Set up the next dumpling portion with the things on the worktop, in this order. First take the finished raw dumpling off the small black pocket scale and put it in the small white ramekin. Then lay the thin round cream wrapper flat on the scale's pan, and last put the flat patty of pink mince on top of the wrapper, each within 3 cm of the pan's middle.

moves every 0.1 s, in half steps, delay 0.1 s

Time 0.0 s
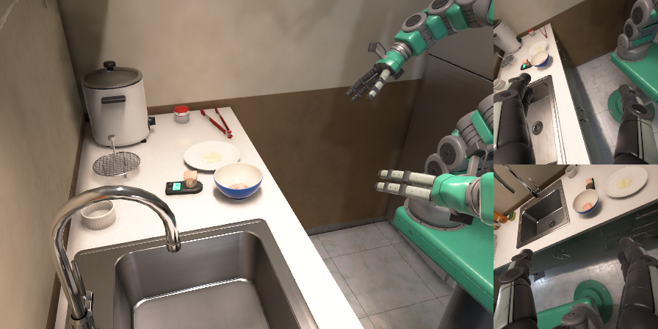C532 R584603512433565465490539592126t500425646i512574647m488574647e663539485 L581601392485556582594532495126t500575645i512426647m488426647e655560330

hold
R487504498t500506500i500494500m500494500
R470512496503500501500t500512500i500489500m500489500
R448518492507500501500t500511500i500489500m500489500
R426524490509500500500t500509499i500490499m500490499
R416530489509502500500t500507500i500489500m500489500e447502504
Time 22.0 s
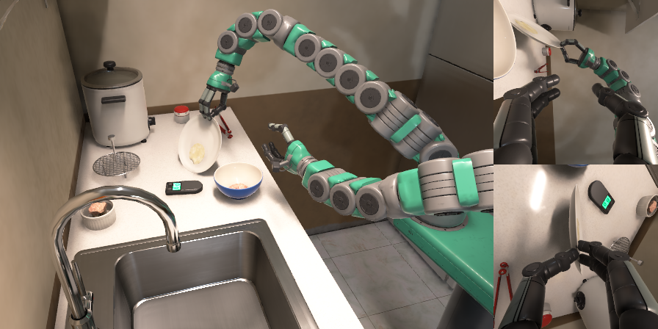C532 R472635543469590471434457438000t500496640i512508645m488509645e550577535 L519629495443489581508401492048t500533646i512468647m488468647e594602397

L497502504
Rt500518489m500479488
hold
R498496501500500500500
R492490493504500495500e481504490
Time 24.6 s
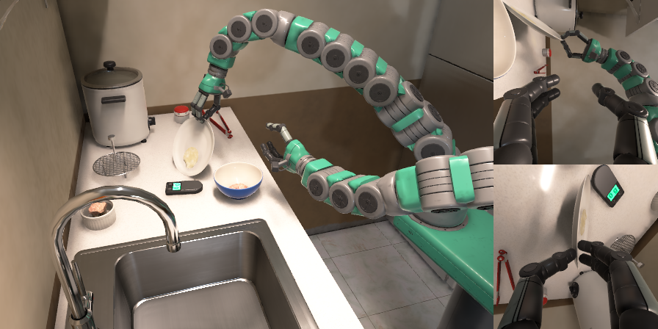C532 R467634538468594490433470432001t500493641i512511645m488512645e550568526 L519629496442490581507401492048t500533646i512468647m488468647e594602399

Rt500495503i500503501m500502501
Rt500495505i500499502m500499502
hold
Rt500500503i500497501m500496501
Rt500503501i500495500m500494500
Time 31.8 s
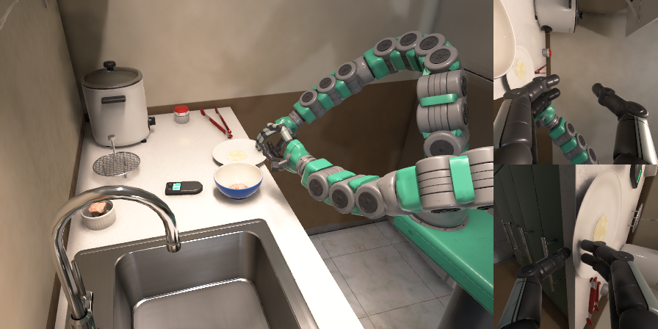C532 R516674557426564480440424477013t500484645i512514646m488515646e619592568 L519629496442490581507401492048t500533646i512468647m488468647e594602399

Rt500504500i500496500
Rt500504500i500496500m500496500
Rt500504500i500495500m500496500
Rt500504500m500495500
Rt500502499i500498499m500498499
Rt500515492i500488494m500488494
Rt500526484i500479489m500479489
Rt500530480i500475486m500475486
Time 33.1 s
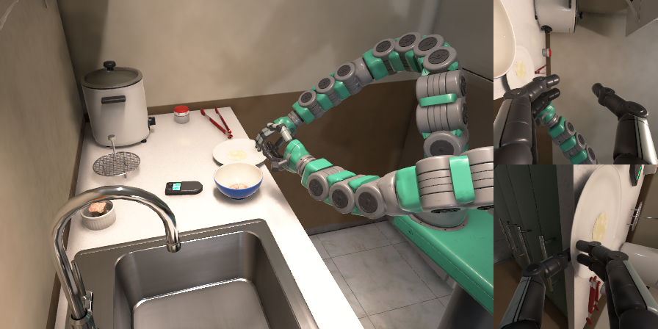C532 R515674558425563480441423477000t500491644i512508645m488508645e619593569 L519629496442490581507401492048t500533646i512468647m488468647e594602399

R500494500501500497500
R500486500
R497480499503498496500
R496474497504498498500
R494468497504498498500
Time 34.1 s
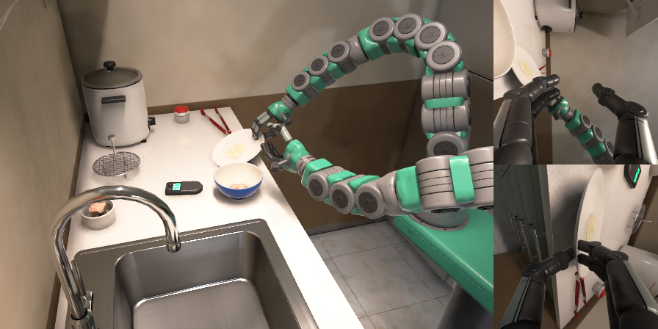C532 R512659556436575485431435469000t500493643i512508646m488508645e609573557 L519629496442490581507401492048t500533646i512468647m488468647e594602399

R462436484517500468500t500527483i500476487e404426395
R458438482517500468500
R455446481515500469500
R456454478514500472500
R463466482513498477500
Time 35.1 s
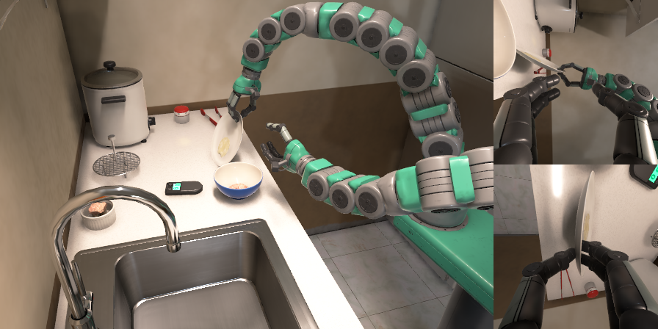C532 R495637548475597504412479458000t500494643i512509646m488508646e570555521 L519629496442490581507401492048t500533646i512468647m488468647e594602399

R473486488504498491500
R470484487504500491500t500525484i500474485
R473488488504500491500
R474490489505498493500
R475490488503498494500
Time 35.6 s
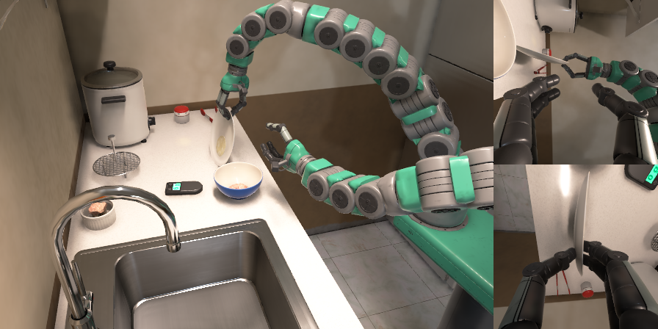C532 R488634545484598507411489456000t500494643i512509646m488509646e559559519 L519629496442490581507401492048t500533646i512468647m488468647e594602399

R479490491502498495500
R488486495501500497500t500524485m500474485
R498474496500498500500
R504476498502488499500
R502482499503476501500
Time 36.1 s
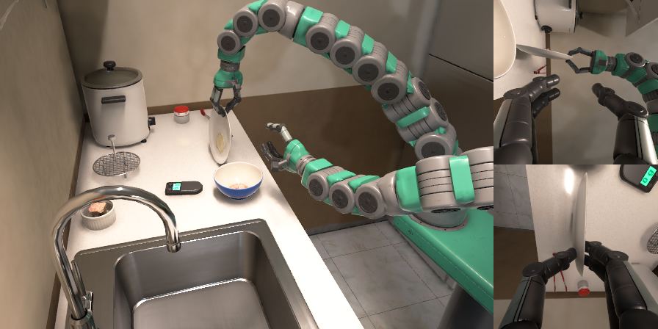C532 R484629543487599509412493453000t500494642i512509646m488509646e554562518 L519629496442490581507401492048t500533646i512468647m488468647e594602399

R501486497504468500500
R503486496504464500500t500523486i500473484
R503488496504464500500
R503486496504466500500
R503486496504466498500
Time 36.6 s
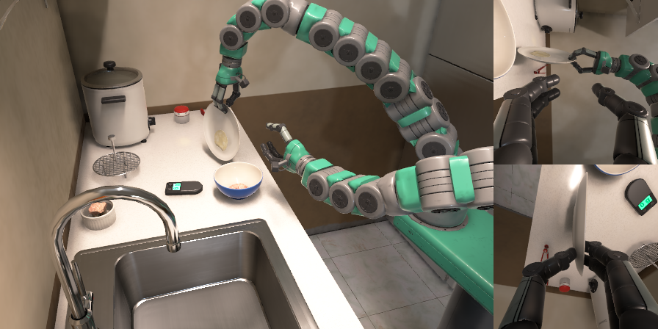C532 R485626542485598508430495428000t500494642i512509646m488509646e556560518 L519629496442490581507401492048t500533646i512468647m488468647e594602399

R505486497504464498500
R504488495506464499500
R503486496506464499500
R503488496504464498500
R503488496504466498500
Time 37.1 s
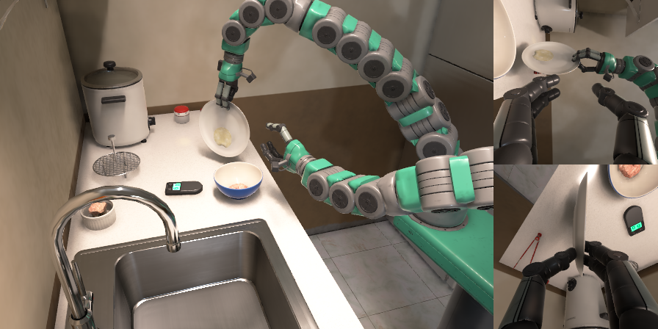C532 R486623541483598508459500409000t500494642i512509646m488509646e557558517 L519629496442490581507401492048t500533646i512468647m488468647e594602399

R504486495504466500500
R504486495504464500500t500522487i500472483
R503486496504464498500
R503486496504464498500 L499502503
R504486495506464499500 L492504511
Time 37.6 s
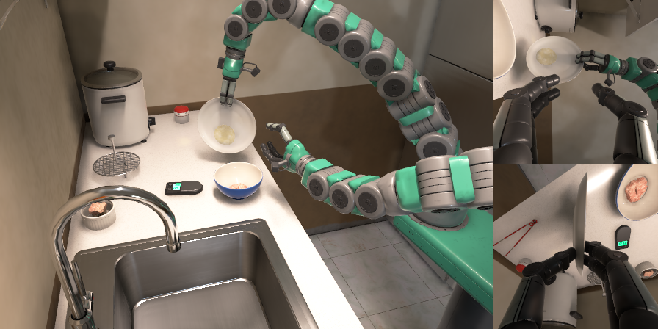C532 R487619540482598506491504400000t500494643i512509646m488509646e559556517 L518629496442490581507401492048t500533646i512468647m488468647e594602399

R504486495506466499500 L485506519
R503486496504466498500 L476510531
R504486498504464498500 L470514541502498499500
R504486495504464500500 L466514546
R504486495504466500500 L464516547
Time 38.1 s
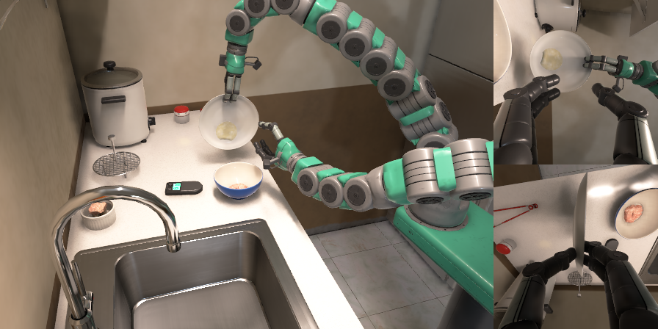C532 R488616539481598504525509404000t500494643i512509646m488509646e560555518 L512632504442489581506401491048t500533646i512468647m488468647e591604409

R503486496504466498500 L465516549500498500500
R503488496504466498500 L464514547
R503490496504470498500 L469516544
R504490498504476498500t500522488i500472482m500473484 L472508536
R502492499502482499500 L480508527
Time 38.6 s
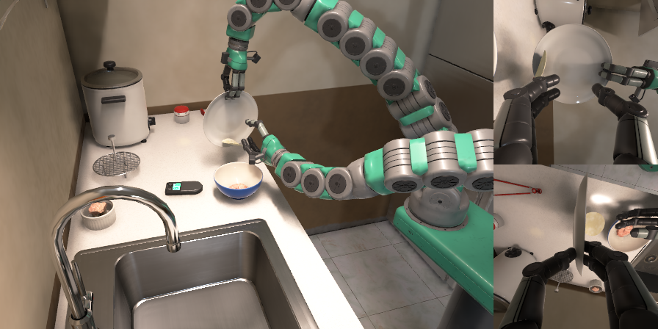C532 R488613538482598502553512416000t500494643i512509646m488509646e561554518 L503636517442490581506401492048t500533646i512468647m488468647e587609427

R501496497502486499500 L485506519
L492500511
hold
hold
hold
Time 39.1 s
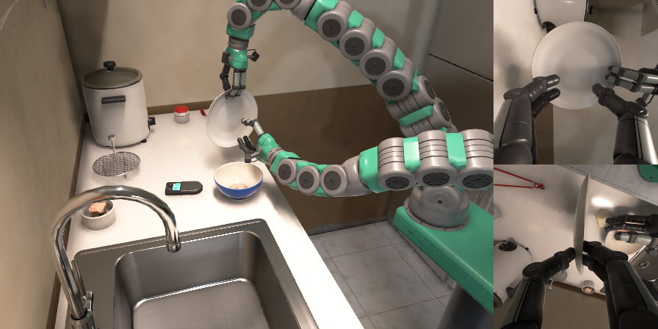C532 R489612537482598502560513421000t500493643i512508646m488508646e561554518 L501638520441490580506401492048t500533646i512468647m488468647e586612433

hold
R495500503498510501500 L512498489499498498500
R489504506496522502500 L528498476495494496500
R487506505494530501500 L541496466494492494500
R485506506494534501500 L548500462492492493500
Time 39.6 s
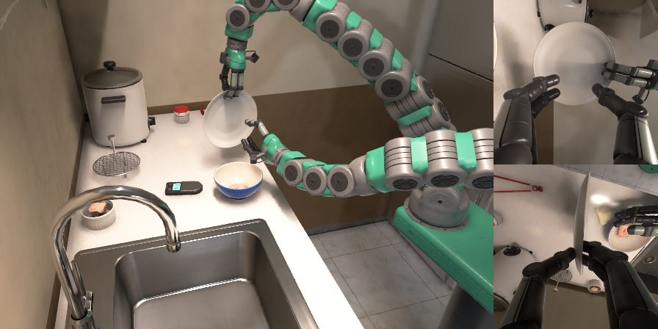C532 R487613538481598502551511414000t500493643i512508646m488508646e560555519 L505637517439492578505400493048t500533646i512468647m488468647e588610429

R484508509493536504500e489516513 L551498461492492493500e530474434
R482508510493538504500 L551498461492494493500e525468436
R484510509492538502500 L554500461491494491500e522460445
R483510507492536502500 L553498460491494491500e525458450
R481510508492536502500 L552500458491494491500e528464451
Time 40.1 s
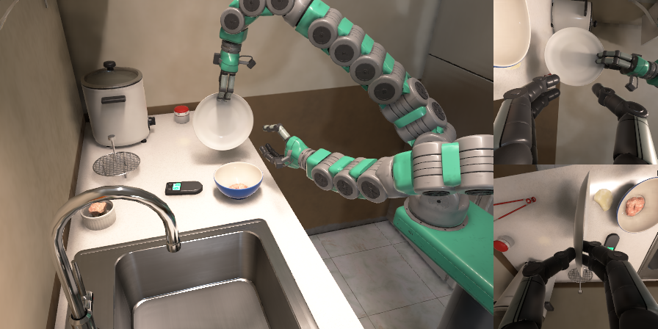C532 R482616540481598502518505402000t500493643i512508646m488508646e556559522 L519637506432501573498400500048t500533646i512468647m488468647e596602413

R481508508493536504500 L550498459492494493500e528468455
R483508507493536504500 L545500466492496493500e526474461
R483508507494536501500 L539502472492496493500e524478469
R483508507494536501500 L528498476494496497500
R483510507493536504500 L521502484496498497500
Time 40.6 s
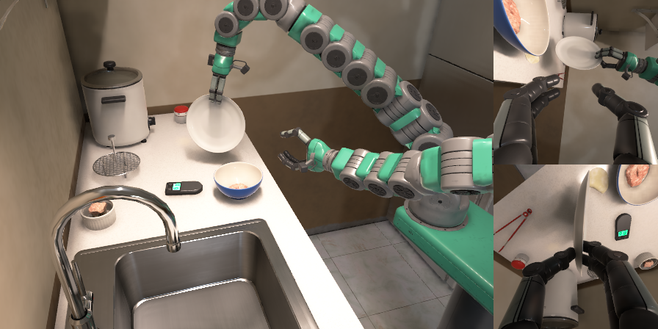C532 R477619542480598502483499401000t500493643i512508646m488508646e551564524 L531636496427510568492401507048t500533646i512468647m488468647e604594403

R482510510493538504500 L510502492
R481510508492536502500 L502500495
R482510505492536502500
R483508507493536504500
R483508507494536501500
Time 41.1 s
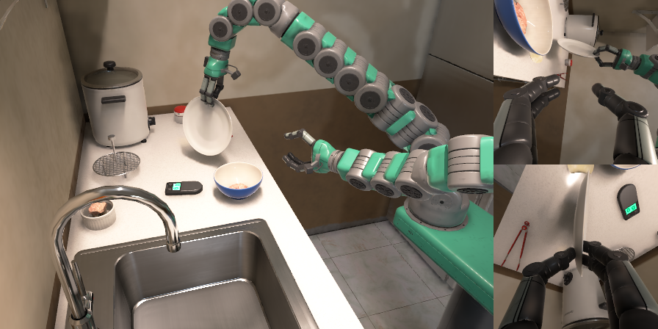C532 R473622544478598502450491414000t500493643i512508646m488508646e546569526 L534637495427512567491401508048t500533646i512468647m488468647e606592401

R483508507494536501500t500522488i500472482
R482512510492536502500
R483508507492536502500
R485508506492538502500
R489510504492536502500
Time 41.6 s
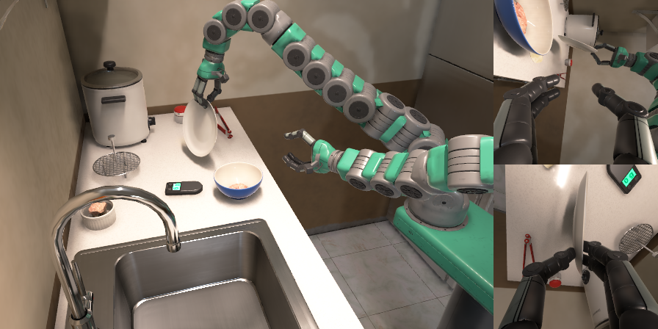C532 R468625546478597503424485436000t500493643i512508646m488508646e540577527 L533637495427512567491401508048t500533646i512468647m488468647e606592401

R489512504495528503500
R487518505496520502500
R491524505498512501500
R497526504
R509516504498500505500
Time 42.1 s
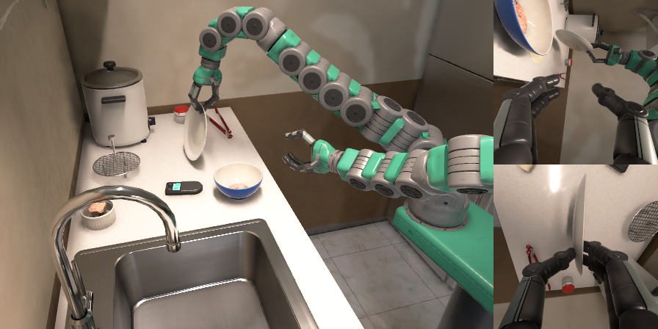C532 R465631548478597504413482454000t500493643i512508646m488508646e537581526 L533637495427512567491401508048t500533646i512468647m488468647e606592401

R521508509498500508500
R530504513498502508500
R536508517496502509500
R541512516493502513500 L500500500
R544522517493502513500
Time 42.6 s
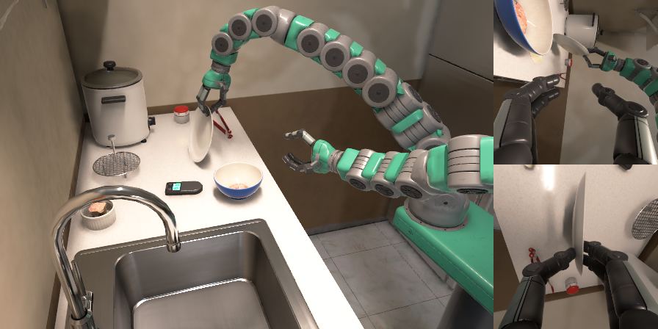C532 R471635551471596502414475456000t500493643i512508646m488508646e549568527 L533637495427512567491401508048t500533646i512468647m488468647e606592401

R547526520492502514500
R546534521492502514500
R539542517492504514500
R532548512491504512500
R526552511492504511500
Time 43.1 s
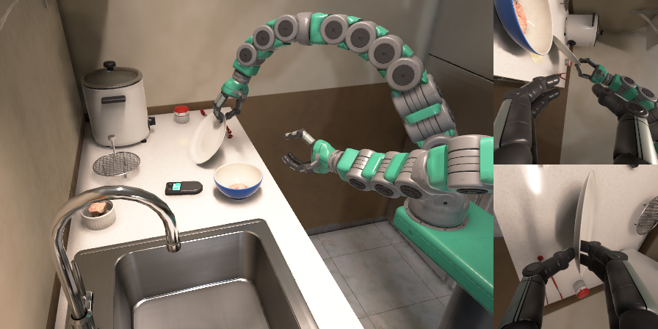C532 R482644556458590496417459461000t500492644i512507646m488507646e566563534 L533637495427512567491401508048t500533646i512468647m488468647e606592401

R516556509492504511500
R511560508492504511500
R509558504492502511500
R508554502491502509500t500525486i500474484
R505546504493502508500
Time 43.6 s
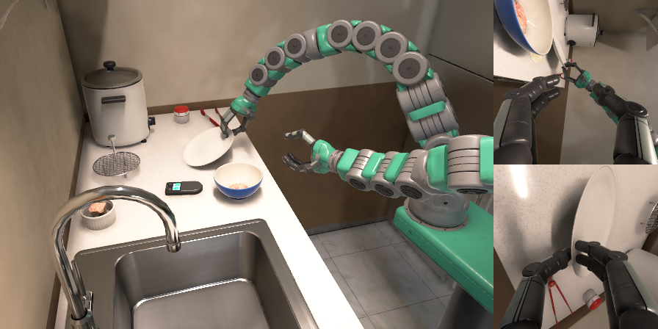C532 R486660558448585491421448467000t500490645i512506644m488506645e574570543 L533637495427512567491401508048t500533646i512468647m488468647e606592401

R505544502495502503500t500527484i500476485m500477485
R504536503496502497500
R504530503499502494500
R503526501499502494500t500530482i500478486m500478487
R501522502
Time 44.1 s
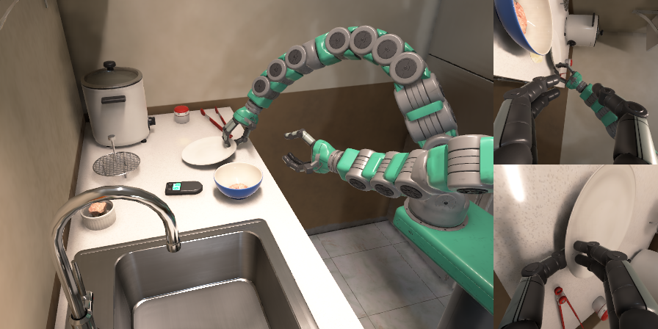C532 R487670558446584488421446471000t500488646i512504643m488505644e575577549 L533637495427512567491401508048t500533646i512468647m488468647e606592401

R497514499t500517492i500489495m500489495
R494502497500502496500t500501500i500500501m500499500
R494498497501502493500t500500499i500502500m500501500
R497498499501500490500t500500499i500502500m500502500
R501500502503500489500t500502499i500501500m500501500
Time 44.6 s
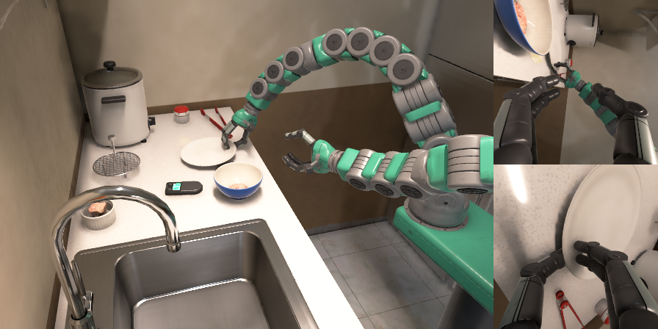C532 R486671558449585489419448472004t500485647i512505643m488507644e573578548 L533637495427512567491401508048t500533646i512468647m488468647e606592401

R505498504503502489500t500501499i500501500
R509498504504502486500t500495499i500507501m500506501
R510496506504500486500t500492498i500513502m500512501
R511496508505500488500t500496499i500508502m500508502
R511498508504500491500t500494499i500509501m500509501
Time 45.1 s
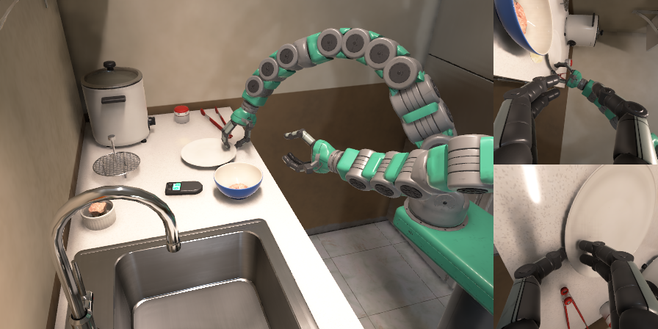C532 R488671559458590491414457471015t500481646i512512645m488513645e568575544 L533637495427512567491401508048t500533646i512468647m488468647e606592401

R507498505502500492500t500497500i500506501m500505501
Rt500499500
R500500500
hold
hold
R505486502
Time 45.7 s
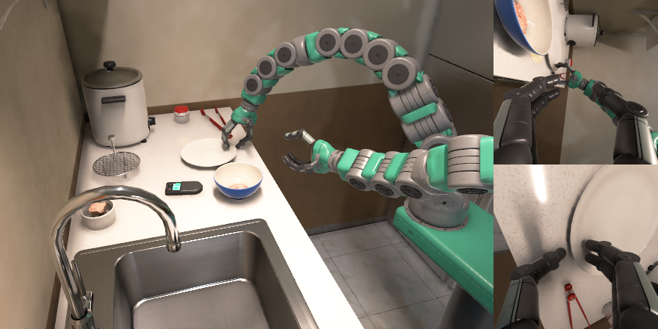C532 R490671560463593493412463470027t500477645i512521646m488521646e566574543 L533637495427512567491401508048t500533646i512468647m488468647e606592401

R512472500
R519464494497502499500
R525464487495504498500
R520474487488510495500
R511488492479516491500
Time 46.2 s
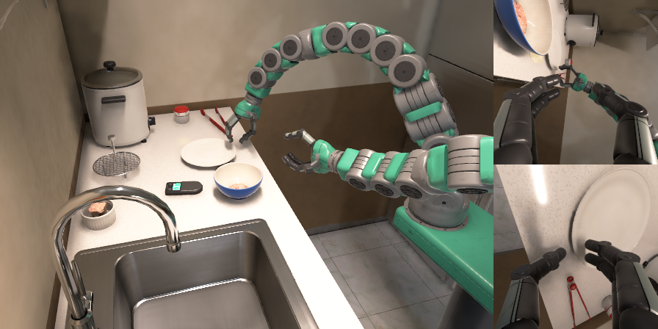C532 R494664559463593493412462472027t500477645i512521646m488521646e571569542 L533637495427512567491401508048t500533646i512468647m488468647e606592401

R510496492475520491500
R509500491472522490500m500501500
R508500486472522490500
R510500485473522492500
R512500484473520492500
